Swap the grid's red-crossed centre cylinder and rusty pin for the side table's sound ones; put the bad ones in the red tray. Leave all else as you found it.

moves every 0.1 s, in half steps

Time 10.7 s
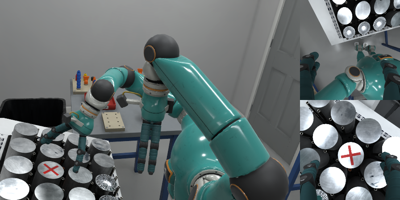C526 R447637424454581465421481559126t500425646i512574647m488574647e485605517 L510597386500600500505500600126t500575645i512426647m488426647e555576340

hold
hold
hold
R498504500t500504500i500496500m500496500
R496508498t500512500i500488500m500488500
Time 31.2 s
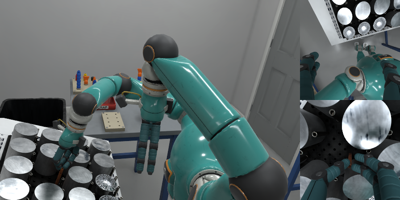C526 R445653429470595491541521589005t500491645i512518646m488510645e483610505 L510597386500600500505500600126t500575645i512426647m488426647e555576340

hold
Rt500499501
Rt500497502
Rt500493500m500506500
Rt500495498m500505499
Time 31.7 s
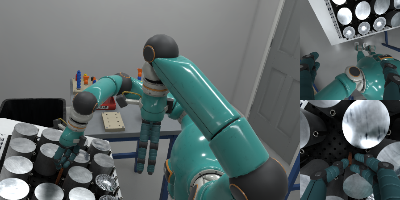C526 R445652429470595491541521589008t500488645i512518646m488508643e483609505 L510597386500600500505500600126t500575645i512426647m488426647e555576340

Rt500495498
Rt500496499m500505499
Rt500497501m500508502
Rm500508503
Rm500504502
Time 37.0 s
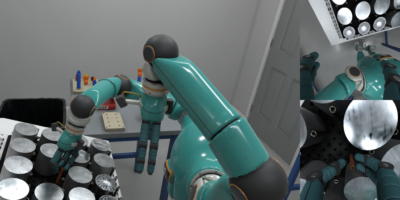C526 R444655428471595491541521589019t500483645i512518646m488520647e483611504 L510597386500600500505500600126t500575645i512426647m488426647e555576340

hold
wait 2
Rt500507500m500491497
hold
Rt500507500m500491498
Rt500503500m500493499
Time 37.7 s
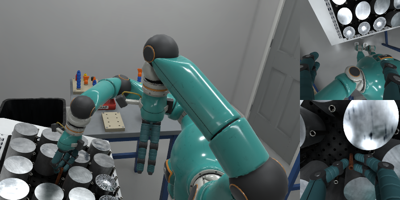C526 R444656428471595491541521589010t500489646i512518646m488513645e483611504 L510597386500600500505500600126t500575645i512426647m488426647e555576340

Rm500493499
Rm500492498
Rt500501499
Rt500502499
Rt500503499
Rt500504499
Rt500504499
Rt500504499
hold
R500500500
R502498502
R506488504
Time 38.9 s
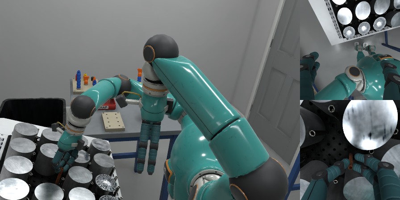C526 R444656428471595491541521589006t500491646i512518646m488511645e483611505 L510597386500600500505500600126t500575645i512426647m488426647e555576340

R508482502
R504486502
hold
hold
hold
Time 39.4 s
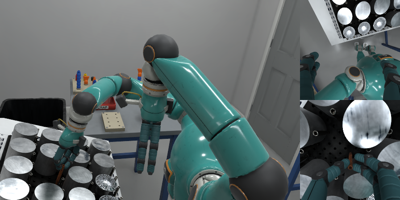C526 R445653429471595491541521589006t500491646i512518646m488511645e483609505 L510597386500600500505500600126t500575645i512426647m488426647e555576340

R506484500e506482498
R512466502e510472502
R516446504e510470498
R522430506
R526416514
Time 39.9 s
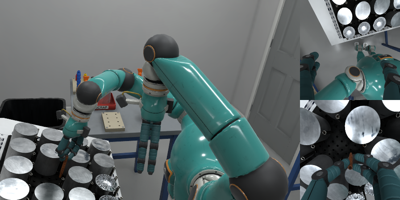C526 R449642430470595491541521589006t500491646i512518646m488511645e486603505 L510597386500600500505500600126t500575645i512426647m488426647e555576340

R526410524502500500500
R514432556506502502500
R502460588508502504500
R493484606510502504500
R489498608510502504500
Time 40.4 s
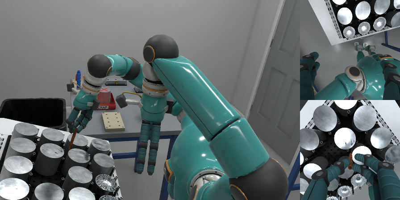C526 R452626448468595497541517589006t500491646i512518646m488511645e490595518 L510597386500600500505500600126t500575645i512426647m488426647e555576339

R489504608510502504500
R489504608510502504500
R487504608510500504500
R487504606510500502500
R487504606510502502500e532506568
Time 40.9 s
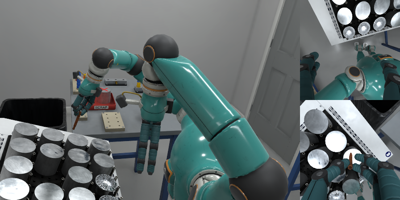C526 R448628478464593505542511590006t500491646i512518646m488511645e496598540 L510597386500600500505500600126t500575645i512426647m488426647e555576339

R487502606510502504500
R489502608512502502500
R489504606512502500500
R487504608512502500500
R487502606512502500500
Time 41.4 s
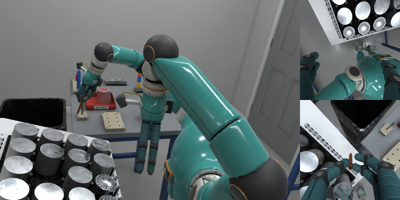C526 R445628505463592514543504590006t500491646i512518646m488510645e505602557 L510597386500600500505500600126t500575645i512426647m488426647e555576340

R487504608512502500500
R487504608512502500500e538508540
R487504608512502500500e538506536
R487502606512502500500
R487504606512502500500
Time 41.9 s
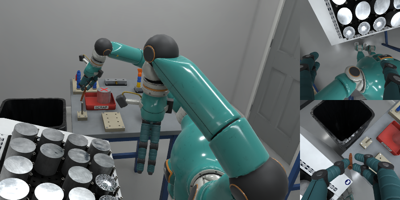C526 R440629538464589526545493589006t500491646i512518646m488510645e515605568 L510597386500600500505500600126t500575645i512426647m488426647e555576339

R487504606512502500500
R489504608512502500500
R489502608510502500500
R487502608510502498500t500500499
R487504606510502496500
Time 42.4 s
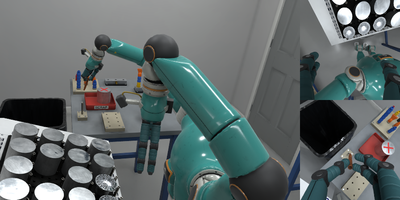C526 R437630569465587535546483587006t500490646i512518646m488510645e522608573 L510597386500600500505500600126t500575645i512426647m488426647e555576339

R487504606510502496500t500501498
R487504606510502496500t500503498e502500500
R487504606510502498500t500505497
R487506606512502498500t500507498
R487518604514502496500
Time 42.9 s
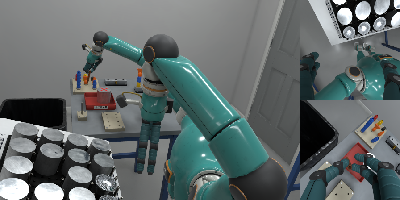C526 R433632599469585544547474584006t500490645i512518646m488509645e521609573 L510597386500600500505500600126t500575645i512426647m488426647e555576340

R487534596512502494500
R488560576508502496500
R492580552504500500500
R496584528
R500576508
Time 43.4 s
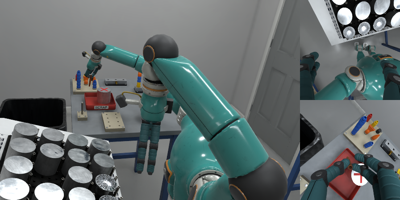C526 R431649618473583549547467582006t500491645i512518646m488510645e518616574 L510597386500600500505500600126t500575645i512426647m488426647e555576340

R500560498
R500538498
R500520498
hold
hold
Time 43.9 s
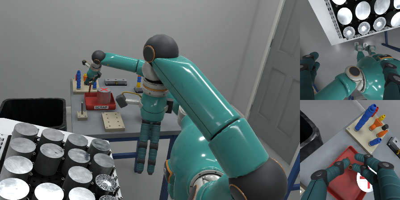C526 R431658617472583549547467582006t500491645i512518646m488510645e520619576 L510597386500600500505500600126t500575645i512426647m488426647e555576340

hold
R500516498
R500534498
R500546500
R500550498
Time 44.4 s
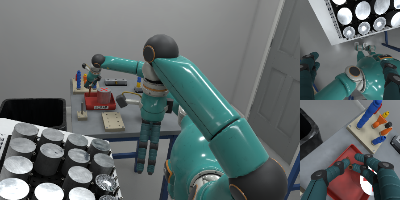C526 R431663617472583549547467582006t500491645i512518646m488510645e521621577 L510597386500600500505500600126t500575645i512426647m488426647e555576340

R500544498
R500536498
R506530490
R512532482e516494506
R514530480t500496501e514498508
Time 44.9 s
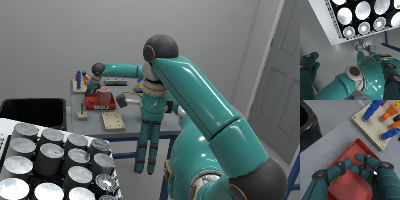C526 R432675615472583549547467582000t500495644i512518646m488506644e522622578 L510597386500600500505500600126t500575645i512426647m488426647e555576340

R512532480e510502506
R510532484
R506524488t500499501
R504516494
hold
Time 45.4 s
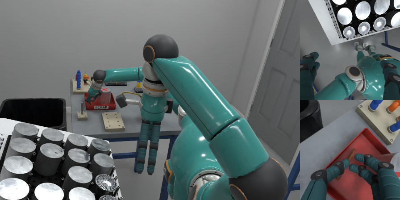C526 R434682611472583549547467582003t500491645i512518646m488505643e524623579 L510597386500600500505500600126t500575645i512426647m488426647e555576340

hold
hold
Rt500490500m500513503
hold
hold
R500496500
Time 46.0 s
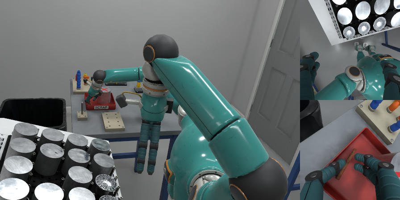C526 R434682611472583549547467582018t500482646i512518646m488516646e524623579 L510597386500600500505500600126t500575645i512426647m488426647e555576340

R500482500m500502501
R500464500
R500442500
R500426496
R500424478496502498500
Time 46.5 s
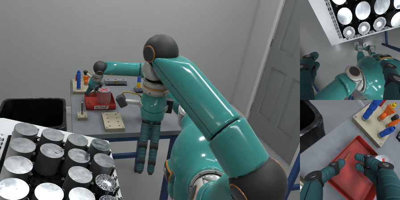C526 R434668610472583548547468582020t500481646i512518646m488518647e525620579 L510597386500600500505500600126t500575645i512426647m488426647e555576340

R500432462490502494500
R500454450480500490500
R502480440472500484500
R502496432470502482500
R502502424470502482500
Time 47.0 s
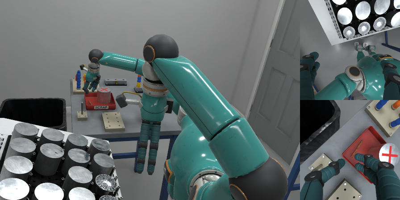C526 R435660593484594528545481588020t500481646i512518646m488518647e519617575 L510597386500600499505501600126t500575645i512426647m488426647e555576340

R502504420468502482500
R502504422468502482500
R502506432474500484500
R502504442478500488500
R502502458484502490500
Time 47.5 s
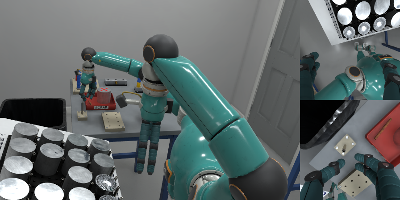C526 R436661574498600504544497590020t500481646i512518646m488518647e511618570 L510597386500600499505500600126t500575645i512426647m488426647e555576340

R502502474488500492500
R500502488
R500502496
hold
hold
R488508506
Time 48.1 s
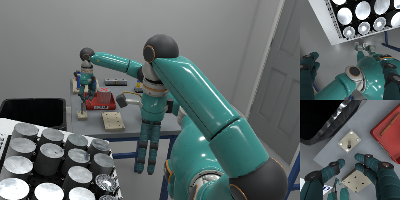C526 R436662571500600500543500590020t500481646i512518646m488518647e509618568 L510597386500600500505500600126t500575645i512426647m488426647e555576340

R476516510500502500500
R470522512
R468524514
R476522512
R486520508
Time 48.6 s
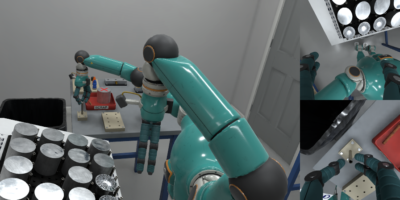C526 R429667574501600500544500590020t500481646i512518646m488518647e501621562 L510597386500600500505500600126t500575645i512426647m488426647e555576340

R494520504
R498520500
hold
R500502500
hold
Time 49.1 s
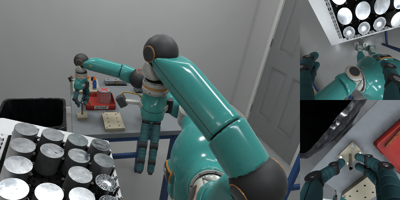C526 R428671575500600500544500590020t500481646i512518646m488518647e501623562 L510597386500600500505500600126t500575645i512426647m488426647e555576340

hold
Rt500507501m500490497
hold
Rt500508500m500491497
Rt500505499m500492497
Rt500505498m500492497
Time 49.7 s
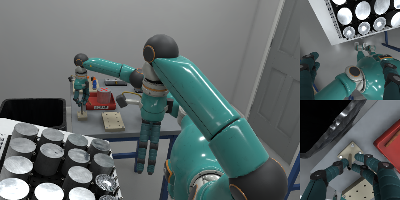C526 R428671575500600500544500590008t500488646i512518646m488509644e501623562 L510597386500600500505500600126t500575645i512426647m488426647e555576340

Rt500507498m500492497
Rt500509497m500491497
Rt500511496m500491496
Rt500512495
Rt500512494
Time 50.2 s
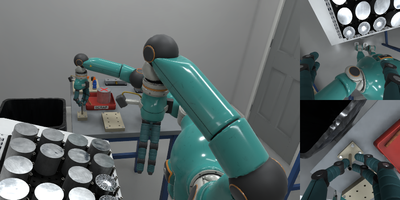C526 R428671575500600500544500590006t500491646i512518646m488509645e501623562 L510597386500600500505500600126t500575645i512426647m488426647e555576340

hold
hold
R500498500
R498496502
R498488502
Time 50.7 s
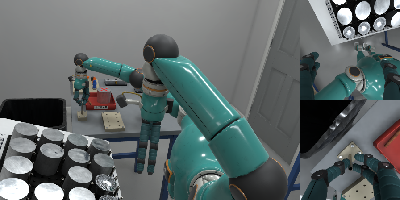C526 R428670575500600500544500590005t500492645i512518646m488510645e501623561 L510597386500600500505500600126t500575645i512426647m488426647e555576340

R500482500
R500486498
hold
hold
hold
R500484500
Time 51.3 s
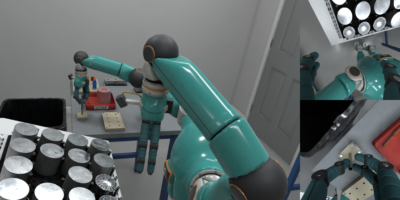C526 R428667575500600500544500590005t500492645i512518646m488510645e500622561 L510597386500600500505500600126t500575645i512426647m488426647e555576340

R500466500
R500448500
R502436500
R500440498
R500452498
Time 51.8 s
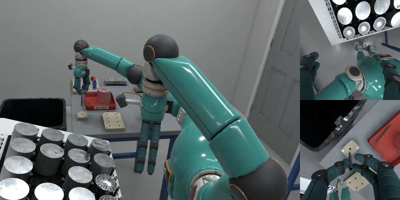C526 R428654575500600500544500590004t500492645i512518646m488510645e497615555 L510597386500600500505500600126t500575645i512426647m488426647e555576340

R500458500
R498458500
R500454492e472472438
R506438468e504464478
R508430452500500502500e524460516
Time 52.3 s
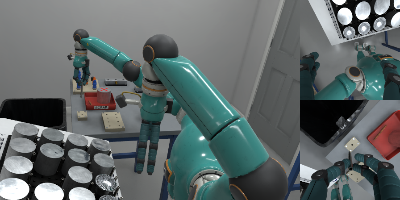C526 R429638570500600500544500590004t500492645i512518646m488510645e493607544 L510597386500600500505500600126t500575645i512426647m488426647e555576340

R510452450500500502500e536476538
R510476450500500504500e534490548
R508484452500500504500e530498538
R508486448500500504500e522498526
R512486428500500504500
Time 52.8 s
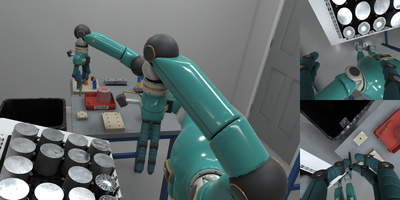C526 R431632556496600501544501590004t500492645i512518646m488510645e501604554 L510597386500600500505500600126t500575645i512426647m488426647e555576340

R517492408500500504500
R517492396498500506500
R517494396498500506500
R517496396498500506500
R515494396498500506500
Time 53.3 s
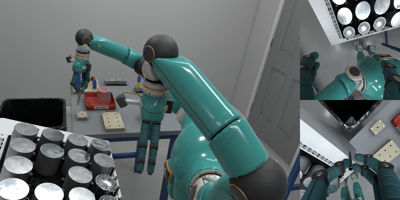C526 R436630530491600501544503590004t500492645i512518646m488510645e504603556 L510597386500600500505500600126t500575645i512426647m488426647e555576340

R515494396498500506500
R517494394498500506500e488484474
R517494396496500506500
R517494396496498506500
R515496398498498506500
